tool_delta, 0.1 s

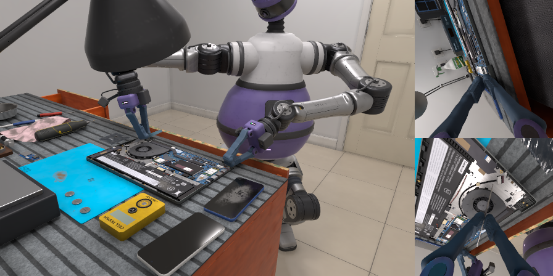R -178 310 779, 23 97 -6, 24 0 97, 1. L 60 342 682, -72 39 -57, 30 92 24, 0. Camera 1126, 0 38 92, 100 -1 0

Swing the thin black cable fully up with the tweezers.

R500500502500500500499 L499504502499500500500
